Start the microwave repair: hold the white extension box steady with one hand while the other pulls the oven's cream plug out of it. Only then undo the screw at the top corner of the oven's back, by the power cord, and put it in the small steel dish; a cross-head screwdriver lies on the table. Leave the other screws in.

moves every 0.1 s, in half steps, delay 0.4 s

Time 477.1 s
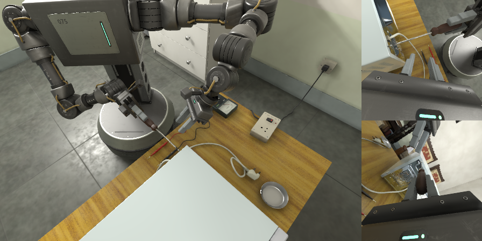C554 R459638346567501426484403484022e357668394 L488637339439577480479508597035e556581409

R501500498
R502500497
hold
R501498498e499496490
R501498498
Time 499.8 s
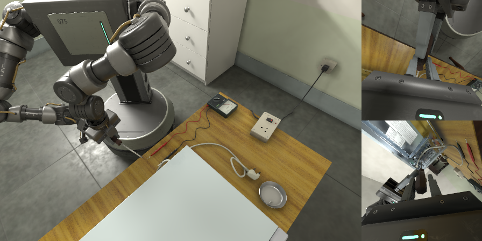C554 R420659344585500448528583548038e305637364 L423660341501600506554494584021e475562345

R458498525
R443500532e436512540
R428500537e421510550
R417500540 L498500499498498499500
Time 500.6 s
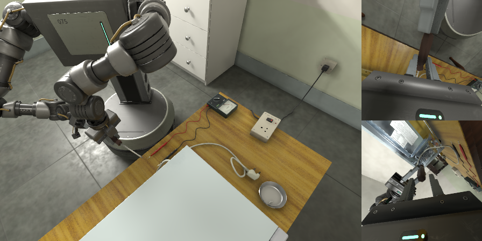C554 R407659351585501448528583547038e291639372 L423660341501600506554494584021e476562345

R462500515 L477516471491466500500
R480500507 L478518467489464499500
R492500502 L479518465488464498500
L481518461488464498500
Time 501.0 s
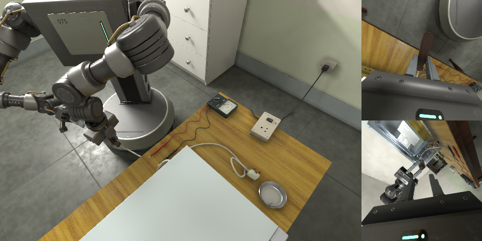C554 R391658359585501448528583547038e274636385 L421661339501600503546496589021e473563344

L483518461489464499500
L484518459489464499500
L484518459489464499500
L488516456488466498500
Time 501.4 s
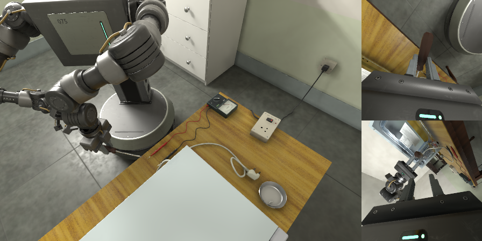C554 R385659361585501448528583547038e270634389 L416665332503600497522503597021e467567343

L489516455488464498500
L490518453489464499500
L493518452489464499500
L495518449488464498500
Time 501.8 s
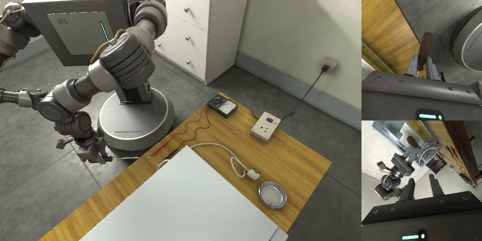C554 R385659361585501448528583547038e270634389 L412669323506599491496510599021e461571342

L497516448488464498500
L498516446488466498500
L499518444489466499500
L506520446489466499500
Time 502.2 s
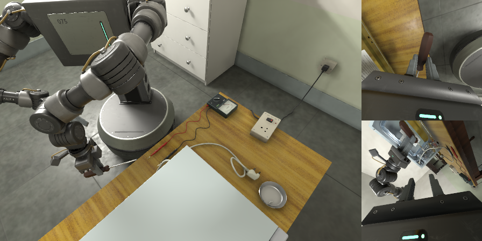C554 R385659361585501448528583547038e270634389 L410673313510598485470517594021e453576342

L514524448489470499500
L523532451491480500500
L533542454496488500500
L545548461497494501500
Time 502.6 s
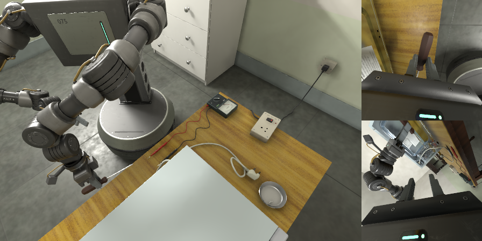C554 R385659361585501448528583547038e270634389 L410677300517597481445526579021e442585344

L553546475
L561540493498500499500
L565532511
L568522527
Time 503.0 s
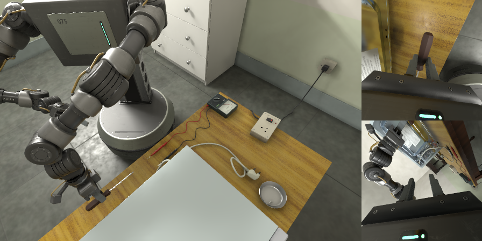C554 R385659361585501448528583547038e270634389 L415685290521596479435529570021e439594345

L569516537e600500490
L560514536e585500496
L549516530e564504500
L535512520e538502501
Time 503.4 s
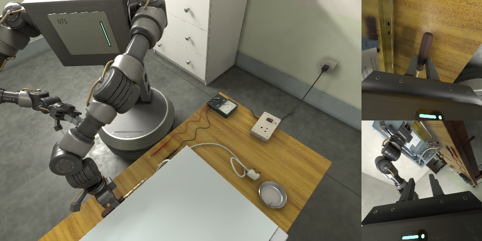C554 R385659361585501448528583547038e270634389 L426693289521595478434530569021e448596343

L521510512
L511504504
hold
L500500500
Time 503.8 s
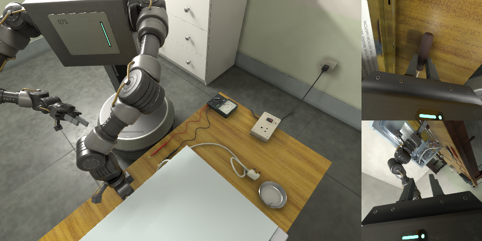C554 R385658361585501448528583547038e269634389 L439696296521595478434530569021e465596341

hold
hold
hold
L500502500
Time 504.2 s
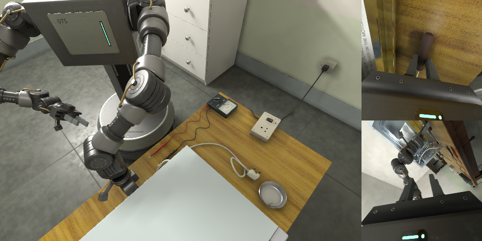C554 R385659361585501448528583547038e270634389 L442697297521595478434530569021e468597341

L500506500
L500510500
L500510500
L500508500
L500500500
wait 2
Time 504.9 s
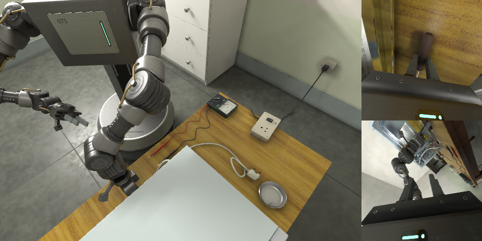C554 R385659361585501448528583547038e270634389 L442699297521595478434530569021e468598342

hold
hold
hold
L502500501500500500512
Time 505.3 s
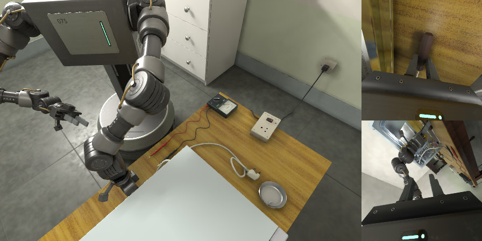C554 R385659361585501448528583547038e270634389 L442699297521595478435530569021e468598342

hold
L500498500
hold
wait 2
L499492502
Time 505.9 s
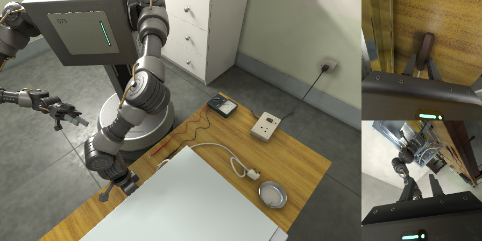C554 R385659361585501448528583547038e270634389 L442699297521595478434530569033e468598342

L495482504
L491468508
L488454514
L481442521
